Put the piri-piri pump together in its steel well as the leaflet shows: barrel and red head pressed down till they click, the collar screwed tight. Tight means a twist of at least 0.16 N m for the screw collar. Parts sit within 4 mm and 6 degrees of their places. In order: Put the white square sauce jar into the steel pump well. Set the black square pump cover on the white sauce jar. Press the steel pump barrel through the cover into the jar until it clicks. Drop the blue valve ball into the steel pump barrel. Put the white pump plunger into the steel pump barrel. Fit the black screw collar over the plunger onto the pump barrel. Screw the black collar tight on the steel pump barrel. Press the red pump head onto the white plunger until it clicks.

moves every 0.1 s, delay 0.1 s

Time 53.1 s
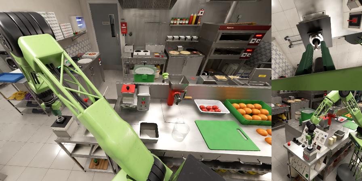C537 R344665384500600500600500501023e408514345

R516512534500470500536
R519515537500466500500
R520515537500465500500
R519516537500465500500
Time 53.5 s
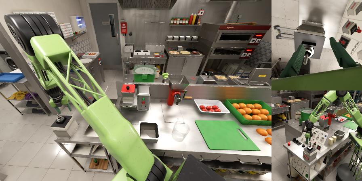C537 R350668397500600499591500542070e411516354

R519516537500466500500
R520515537501466500500
R520517537501466500500
R519521537500467500500
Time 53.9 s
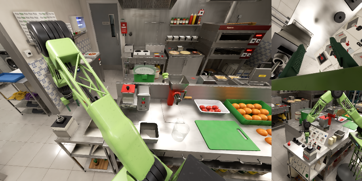C537 R359675413500600499558500581070e414522366

R518525536500470500500
R516527531500476500500
R513527525501483500500
R510529520501489500500
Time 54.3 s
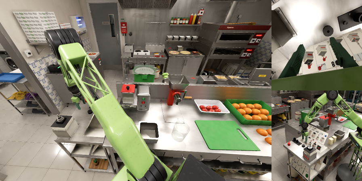C537 R367685428500600499518501598070e416530379

R509531517500494500500
R508532514500497500500
R507530512
R504523509
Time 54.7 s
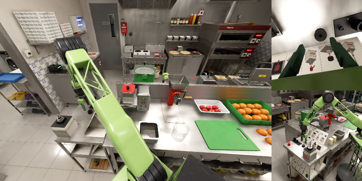C537 R371698436500600499506501600070e414540388

R503515506
R501506502
hold
hold
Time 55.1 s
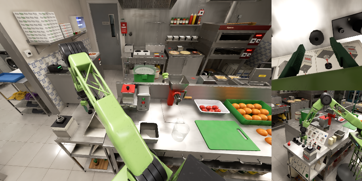C537 R372706439500600500506500600070e413545392

R500500500
R500501500
R500504500500501500500
R500509500500502500500
R500516500500502500500
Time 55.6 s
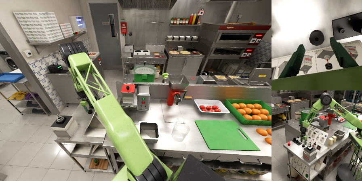C537 R372706439500600500507500600070e413545392

R500521500500503501500
R500523500
R500521500
R500516500
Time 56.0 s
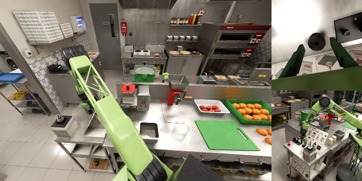C537 R372714439499600500510500599070e411551395

R500509500
R500504500
hold
R500500500500500500469
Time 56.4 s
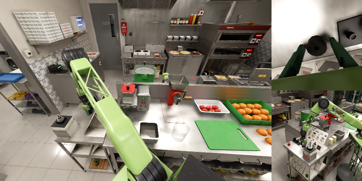C537 R372719439499600500510500599070e410555397

hold
hold
hold
hold
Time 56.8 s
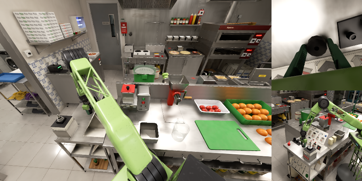C537 R372719439499600500510500599048e410555397

hold
hold
hold
R500495500
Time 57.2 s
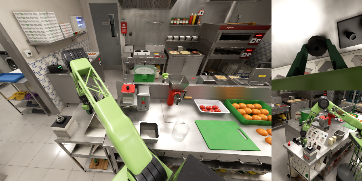C537 R372719439499600500510500599047e410555397

R500487500
R499474498
R498464496
R496452492
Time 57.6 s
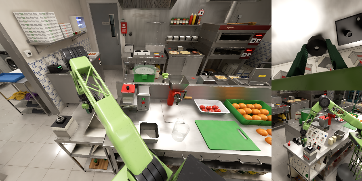C537 R372714438499600500510500599047e411551394

R495445490
R494441488
R494440488
R493440488
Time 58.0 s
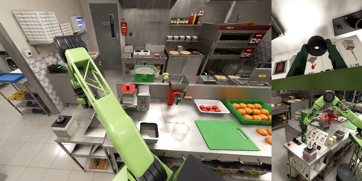C537 R370691434499600500510500599047e416534384

R493441487500497500500
R491448483500489500500
R488456478499480500500
R486469474499471499500
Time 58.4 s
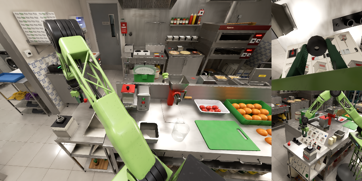C537 R367666428499600500503500600047e423518372

R486480474500466500500
R486489474500463500500
R486494474500463500500
R486498475500463500500
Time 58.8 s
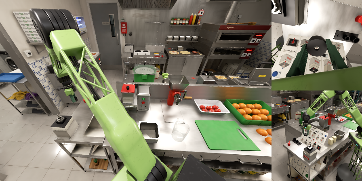C537 R361656417500600500456500590047e423512362

R487500476500463500500
R488500476499463500500
R487500475499463500500
R487499475500462501500
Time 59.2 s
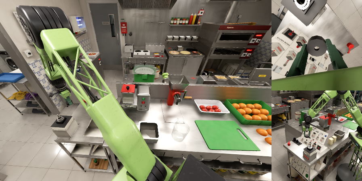C537 R355655406500600499415501553047e419511355

R487499475500462501500
R488500476500463500500
R487501476500463500500
R487500475500463500500
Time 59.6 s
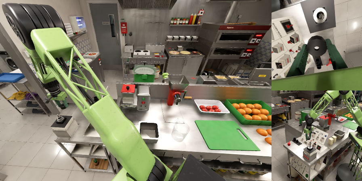C537 R350655396500600499400500499047e416510349

R488499475500463500500
R489502479500467500500
R490505482499472500500
R494509489499482500500
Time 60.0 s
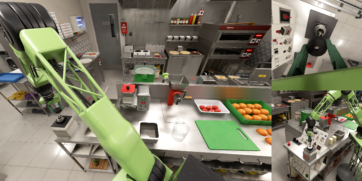C537 R344655385501600500415500448047e413509343

R497510495500492500500
R499506498500497500500
R500502499
hold
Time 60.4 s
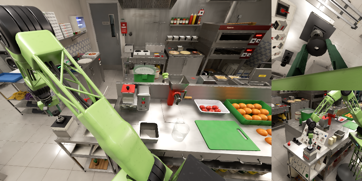C537 R343659382501600499425500433047e410511342

hold
R500504500
R501508500
R501512500
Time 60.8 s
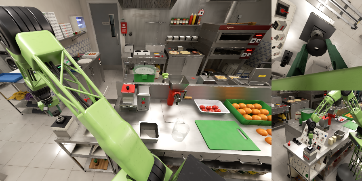C537 R343660382501600499425500433047e409511343

R501513500
R500512500
R499510500
R500505500
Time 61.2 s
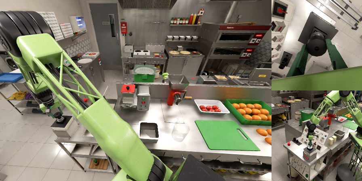C537 R343665382501600499425500433047e407514344

hold
hold
hold
R499504500501500501500
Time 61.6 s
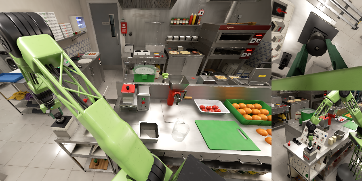C537 R343666382501600499425500433047e407515344

R499508500
R499511500
R500512501
R500512501
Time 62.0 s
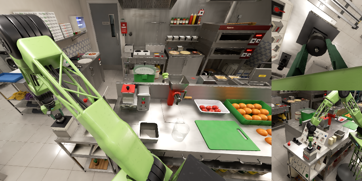C537 R343670382500600500425500433047e405516345

R500509500500503500500
R500505499500517500500
R500501500500532500500
R500501500500540500500
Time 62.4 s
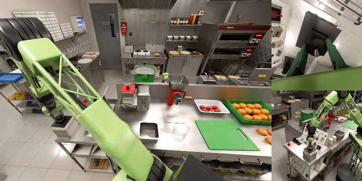C537 R342673382500600500415500447047e403518346

R500501500500541500500
R500501500500541500500
R500501500500541500500
R500501500500541500500
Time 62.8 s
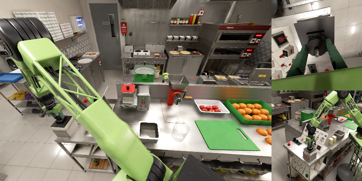C537 R342673382500600500400500506047e403518346

R500501500500541500500
R500501500500541500500
R500501500500541500500
R500501500500541500500
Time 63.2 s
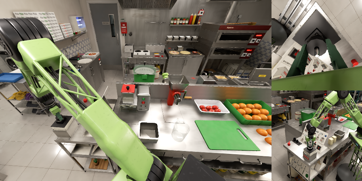C537 R342673382500600500422500562047e403518346

R500501500500541500500
R500501500500540500500
R500501500500540500500
R500501500500541500500
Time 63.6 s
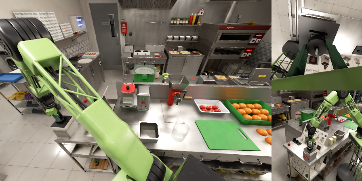C537 R342673382500600500471500596047e403518346

R500501500500541500500
R500501500500541500500
R500501500500541500500
R500501500500541500500
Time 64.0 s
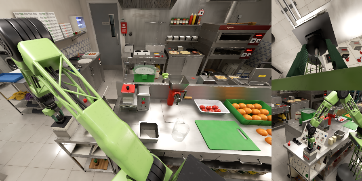C537 R342673382500600500532500595047e403518346

R500501500500541500500
R500501500500541500500
R500501500500541500500
R500501500500540500500
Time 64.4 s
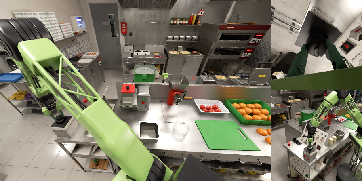C537 R342673382500600500581500559047e403518346

R500501500500540500500
R500501500500541500500
R500501500500541500500
R500501500500541500500
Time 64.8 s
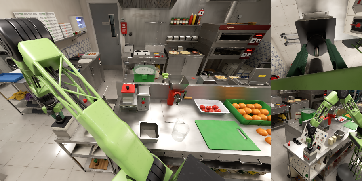C537 R342673382500600500600500502047e403518346

R500501500500541500500
R500501500500541500500
R500501500500541500500
R500501500500541500500
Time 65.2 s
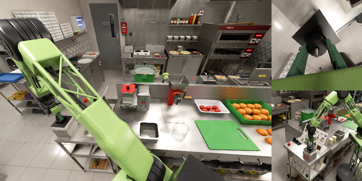C537 R342673382500600500583500444047e403518346

R500501500500540500500
R500501500500540500500
R500501500500541500500
R500501500500541500500
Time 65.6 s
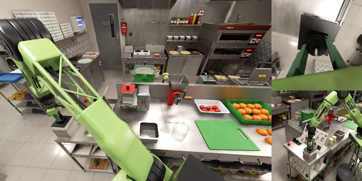C537 R343673382500600500536500407047e403518346

R500501500500541500500
R500501500500541500500
R500501500500536500500
R500501500500520500500
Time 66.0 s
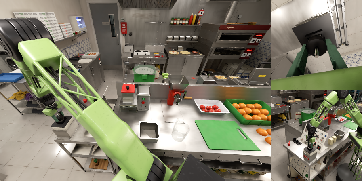C537 R343673382500600500476500403047e403518346

R500501500500506500500
hold
hold
R500501500500500500511
hold
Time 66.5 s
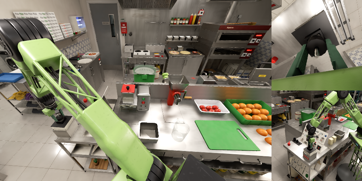C537 R342673382500600500465500406047e403518346

hold
hold
R500500500500494500500
R500500500500479500500
